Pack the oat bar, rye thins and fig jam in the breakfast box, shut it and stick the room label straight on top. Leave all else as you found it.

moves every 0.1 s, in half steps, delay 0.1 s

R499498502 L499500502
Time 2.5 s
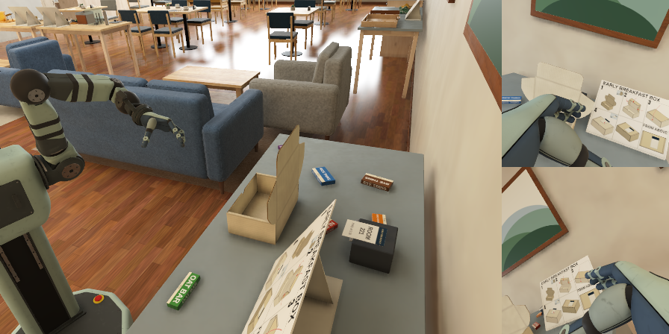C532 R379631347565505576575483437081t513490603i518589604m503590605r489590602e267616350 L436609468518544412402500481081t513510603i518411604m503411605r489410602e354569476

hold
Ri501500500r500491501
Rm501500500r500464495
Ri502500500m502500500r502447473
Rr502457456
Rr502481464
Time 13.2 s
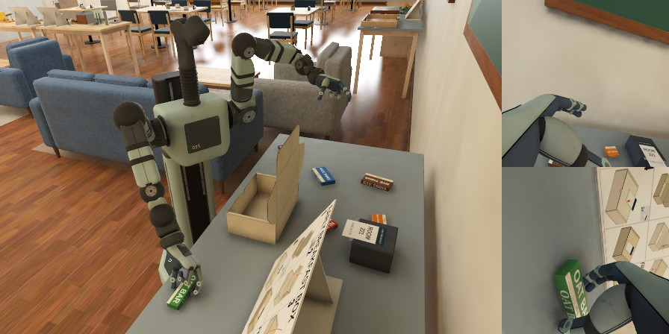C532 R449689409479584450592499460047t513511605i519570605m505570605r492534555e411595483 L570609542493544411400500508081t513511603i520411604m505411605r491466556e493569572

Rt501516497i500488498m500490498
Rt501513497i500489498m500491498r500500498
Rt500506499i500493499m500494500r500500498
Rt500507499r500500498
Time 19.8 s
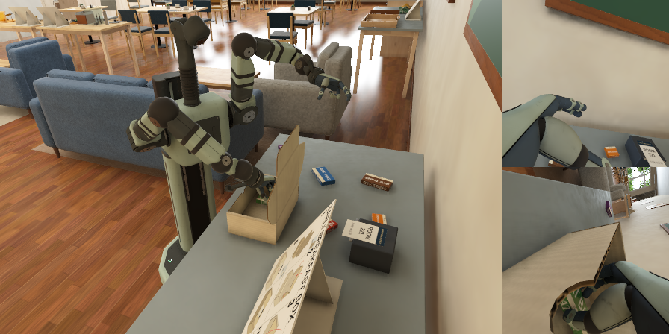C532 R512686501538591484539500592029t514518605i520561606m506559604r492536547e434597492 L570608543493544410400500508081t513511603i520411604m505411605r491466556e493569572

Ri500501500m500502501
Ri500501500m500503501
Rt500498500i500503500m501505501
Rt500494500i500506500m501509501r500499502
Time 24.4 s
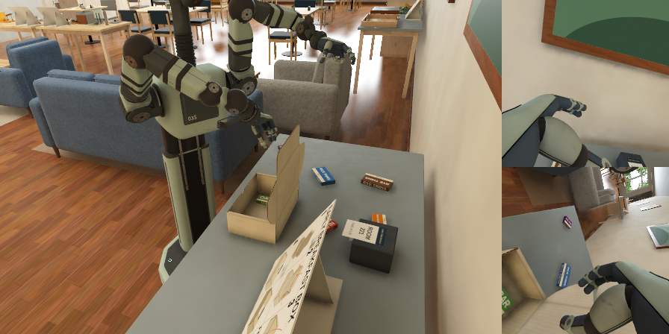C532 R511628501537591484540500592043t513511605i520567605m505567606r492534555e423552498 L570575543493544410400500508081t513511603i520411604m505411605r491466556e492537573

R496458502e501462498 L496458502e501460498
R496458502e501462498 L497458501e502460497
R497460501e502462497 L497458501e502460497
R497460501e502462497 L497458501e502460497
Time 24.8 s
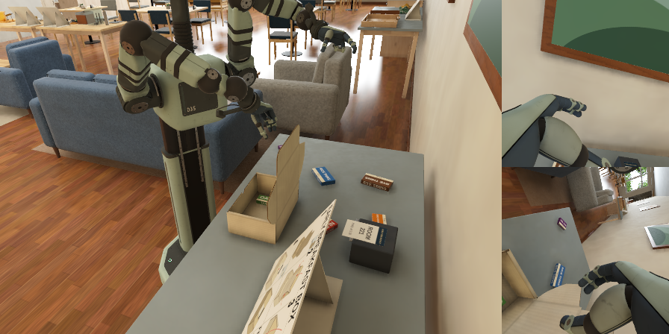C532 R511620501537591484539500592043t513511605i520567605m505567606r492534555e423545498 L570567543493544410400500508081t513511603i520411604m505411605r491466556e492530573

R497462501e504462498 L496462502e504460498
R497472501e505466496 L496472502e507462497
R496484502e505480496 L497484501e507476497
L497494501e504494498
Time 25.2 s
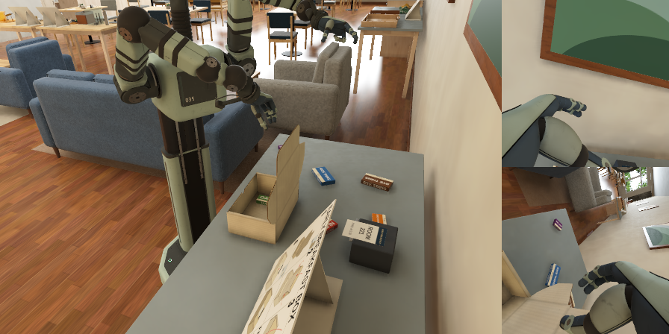C532 R511613501537591484540500592043t513511605i520567605m505567606r492534555e424537497 L570560543493544410400500508081t513511603i520411604m505411605r491466556e492521572

R497498501
hold
hold
hold
L501504503499504494500i500502501
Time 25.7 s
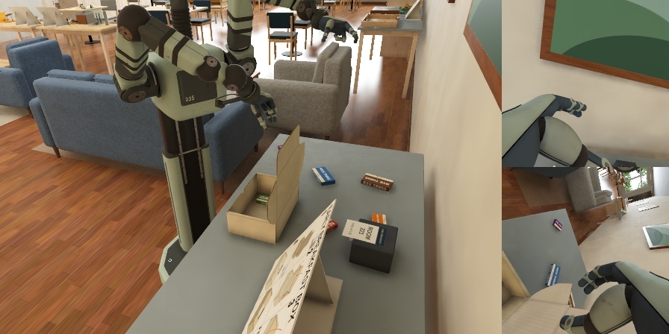C532 R511613501537591484540500592043t513511605i520567605m505567606r492534555e424536497 L570560543493544410400500508081t513511603i520411604m505411605r491466556e493520572

L503514502499510490500t500495501i500504501m500503500r500500499e526494527
L511528502499518483500t500499500i500501500m500501500r500501500e547490555
L517538504497524476500t500496501i500501500m500503500r500501500e570494575
L521548504495530471500t500501500i500498500m500501500e594506583
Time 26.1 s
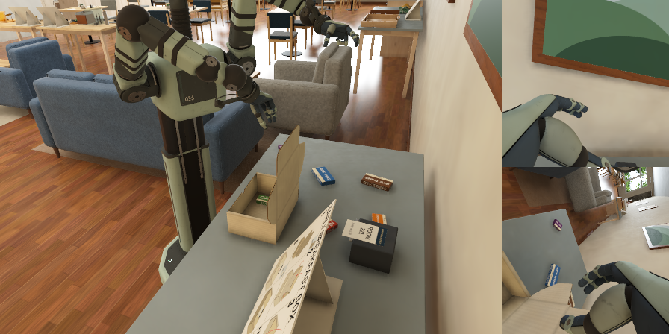C532 R511613501537591484540500592043t513511605i520567605m505567606r492534555e424536497 L572566543488544411403513520081t513508604i520414605m505412605r491467556e502518583

L523554505496532466500m501500500e604522585
L523560508495532463500m500499500r500499500e610540587
L525566509495532461500e611558585
L524572511494532458500e610576584
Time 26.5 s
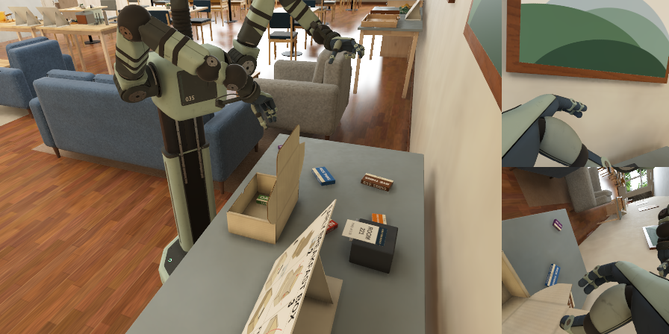C532 R511613501537591484540500592043t513511605i520567605m505567606r492534555e424536497 L577577544479545413415535539081t513509604i520412605m506413605r491466555e520523597

L524576514495532456500e601592576
L523582515496532452500e590606571
L521586516494532451500e580612553
L517590514494530451500e568620545
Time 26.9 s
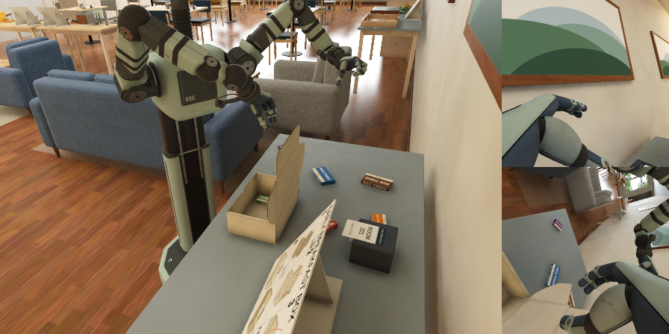C532 R511613502537591484540500592043t513511605i520567605m505567606r492534555e423536497 L584597547475550417447564556081t513509604i520412605m505412605r491466556e545548617

L516594513497526450500e552620541
L512596508498524448500e538616530
L509596504499522447500e528610519
L508594498504520447500e519598515
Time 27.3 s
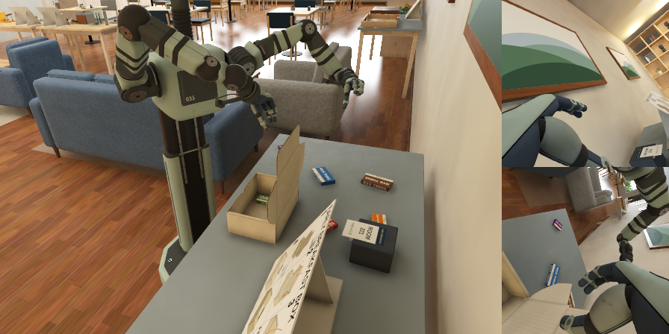C532 R511613501537591484540500592043t513511605i520567605m505567606r492534555e423536497 L587616548479557420481578560081t513509604i520412605m505412605r491466556e553567623

L509588494505516448500
L510582488509512451500
L511576483511508454500
L514568476514508457500
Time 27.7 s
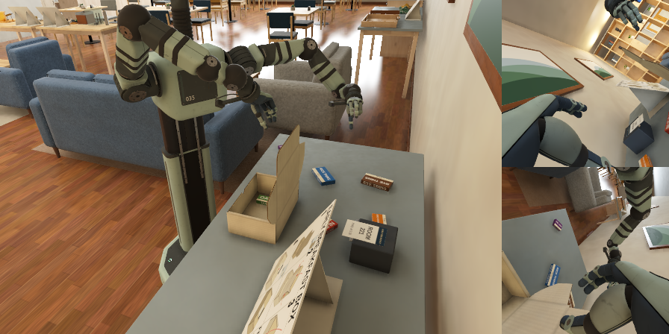C532 R511613501537591484540500592043t513511605i520567605m505567606r492534555e423536497 L591636546494566425517575564081t513509604i520412605m505412605r491466556e556586626

L520566470520506456500e510514478
L528566465525504454500
L533574454531504453500
L539580452534506455500
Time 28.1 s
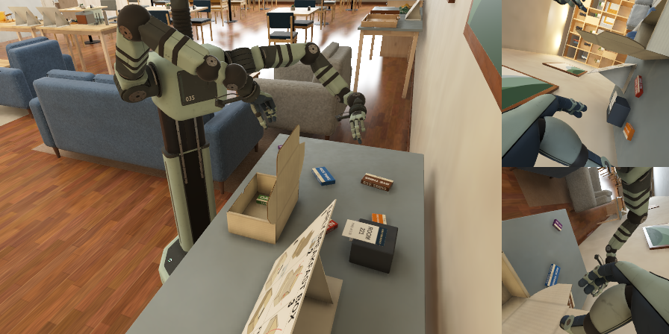C532 R511613502537591484539500592043t513511605i520567605m505567606r492534555e423536497 L598654539517577439544550575081t513509604i520412605m505412605r491466556e559589616

L542580454538506458500
L539582459540506462500
L534576467539506466500
L524560478529506474500
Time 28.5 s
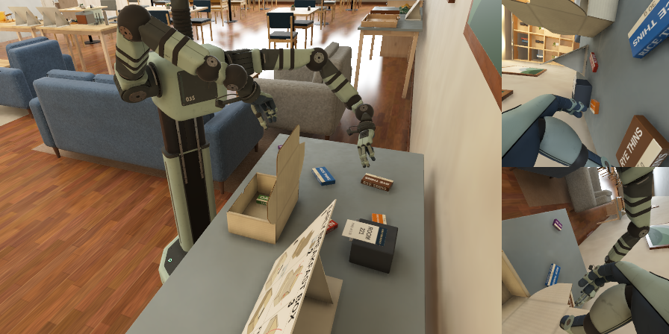C532 R511613501537591484540500592043t513511605i520567605m505567606r492534555e423536497 L607671531535583458557517581081t513509604i520412605m505412605r491466556e562590600

L513540487518504483500
L505520496510500492500
hold
L496496502501500498500
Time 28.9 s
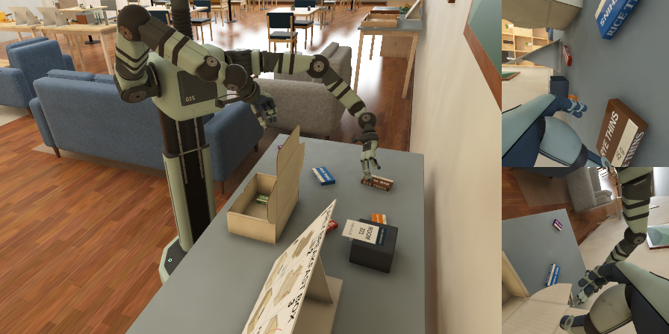C532 R511613501537591484540500592043t513511605i520567605m505567606r492534555e423536497 L611679528544584467559501581081t513509604i520412605m505412605r491466556e561594590

hold
L496496499
hold
hold
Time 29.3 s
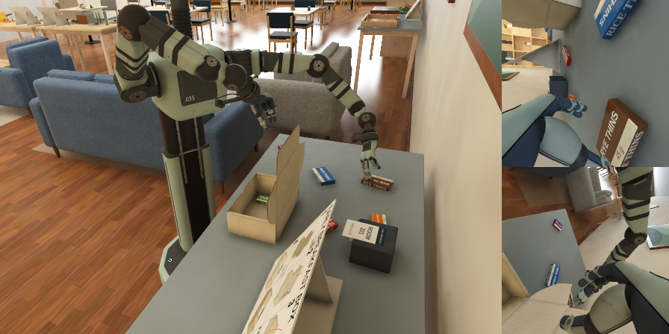C532 R511613501537591484540500592043t513511605i520567605m505567606r492534555e423536497 L611678528544584467560500580081t513509604i520412605m505412605r491466556e561594589

L494496501
L493494503
hold
hold
hold
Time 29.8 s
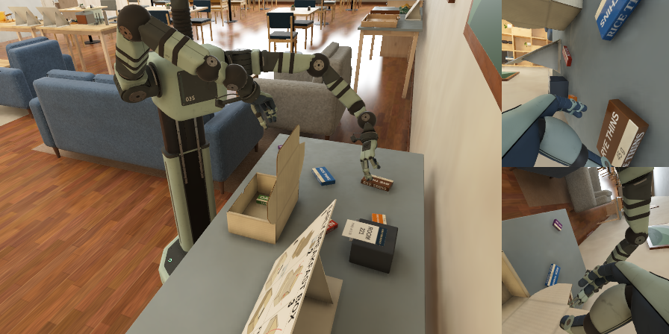C532 R511613501537591484540500592043t513511605i520567605m505567606r492534555e423536497 L611678528544584467559500580081t513509604i520412605m505412605r491466556e561593590

L499504497
L503512495t500496501i500503501m500502500
L507524493500498500500t500497501i500502501m500501500
L510532492t500490502i500505501m500504500r500500499
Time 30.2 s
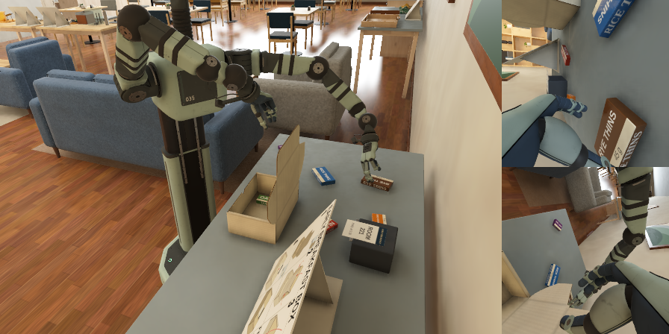C532 R511613501537591484540500592043t513511605i520567605m505567606r492534555e423536497 L612680527544584467559500580081t513507604i520414605m505413605r491466556e561596589

L507534493t500499500i500500499m500501500r500501500
L503530495t500499500i500499500m500501500
L501520498t500492501i500501500m500505500r500500499
L498512499t500502499i500496499m500501500r500499500
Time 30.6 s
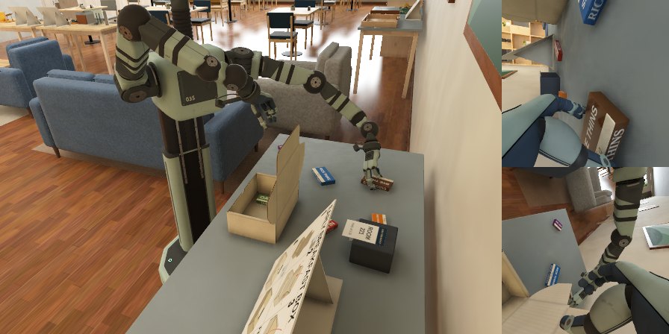C532 R511613501537591484540500592043t513511605i520567605m505567606r492534555e423536497 L614688526544584468559500581075t513503605i519416606m505415605r491467555e559608586

Lt500502499i501500499m500501500
L497508501t500506499i502501499m500498500r500500501
Lm500499500
Li503503500
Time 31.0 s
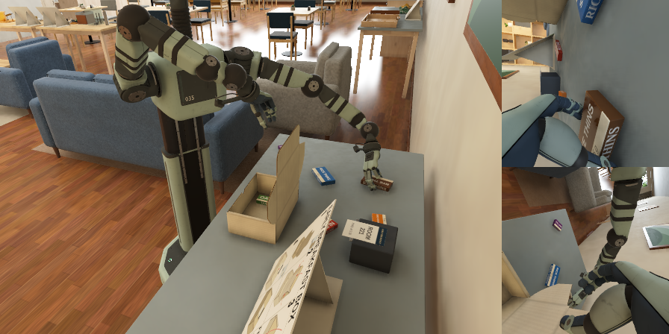C532 R511613502537591484539500592043t513511605i520567605m505567606r492534555e424536497 L614688526544584467559501581077t513504605i518414604m505417605r491466556e557612586

Lt500498500i502505501m500502500
L495502504m500501500
L496498507t500492501i501508502m500504500r500500499
L496496509t500486501i501511502m500507500r500500497
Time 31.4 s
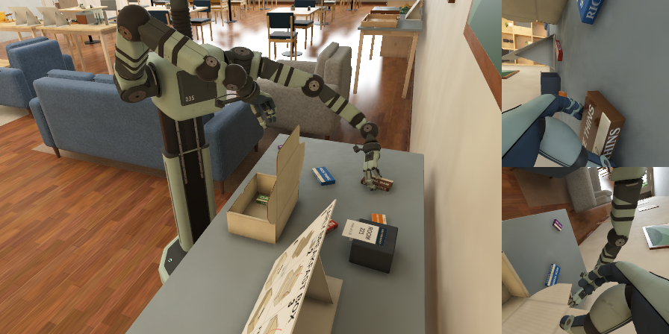C532 R511613501537591484540500592043t513511605i520567605m505567606r492534555e424536497 L614688526544584467559501581072t513502605i518416605m505418605r491466556e558611586

L492492512t500483501i501513502m500509500
Lt500504499i502501500m500499500r500500501
L495496504
Lt500512498i502495499m500495500
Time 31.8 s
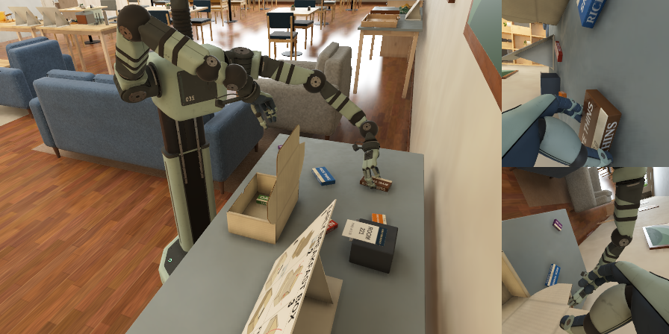C532 R511613502537591484540500592043t513511605i520567605m505567606r492534555e423536497 L614687527544584468559501581063t513497605i519422606m505421605r491466555e559608587

Lt500503499i501500500m500502500
Lt500496500i500505500m500505500
Lt500494500i500505500
Lt500494500i500505500m500505500
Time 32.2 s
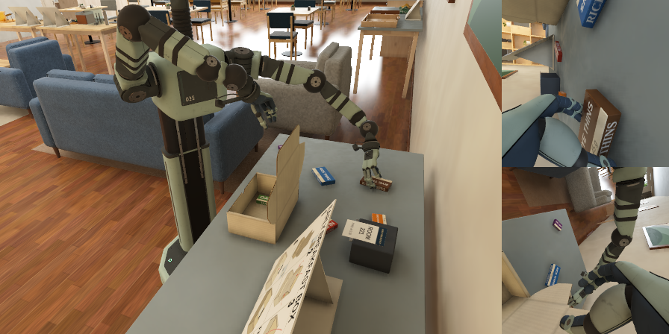C532 R511613501537591484539500592043t513511605i520567605m505567606r492534555e423536497 L613687527544584468559500581064t513499604i520422605m505424605r491466555e559608587

Lt500495500i500505500m500505500
Lt500495500i500505500m500505500
Lt500495500i501505500m500505500
Lt499500500i501505500m500500499
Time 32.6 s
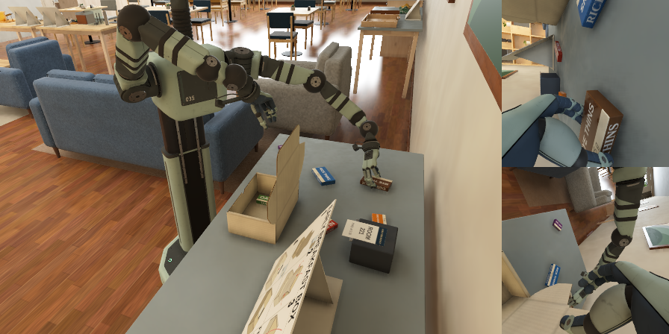C532 R511613501537591484540500592043t513511605i520567605m505567606r492534555e423536497 L613687527544584468559500581054t513494604i519427605m505428605r491466555e559608587

Lt500501500i501506500m500499500
Lt500495500i500502500m500503500
Lt501487499i500504500m500506499r500500498
Lt501480498i499507500m500509499
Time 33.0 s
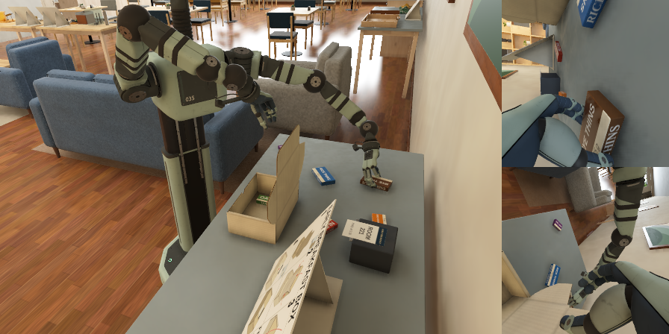C532 R511613501537591484540500592043t513511605i520567605m505567606r492534555e423536497 L613687527544584468559500581053t513493604i520428605m505429605r491466555e559608587

Li499509500r500500497
Lt501481498i500510500m500510499
Lm500511498r500500498
Lr500500498
Lr500500498
L496496502
L496490502r500499498
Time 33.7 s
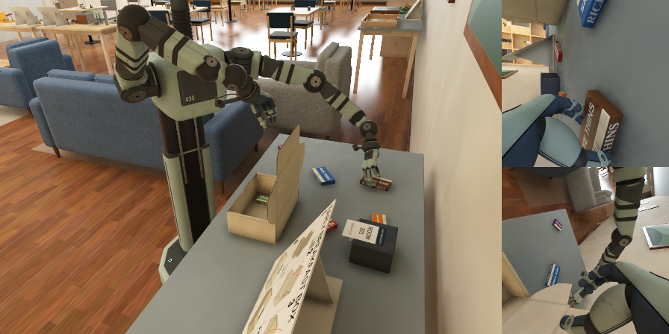C532 R511613501537591484540500592043t513511605i520567605m505567606r492534555e423536497 L613687527544584468559500581051t513492604i520429605m505429605r491466551e559608587

L496480502499500502500
L491466506494504506500
L485456512491508511500r500499498
L479452517485512516500
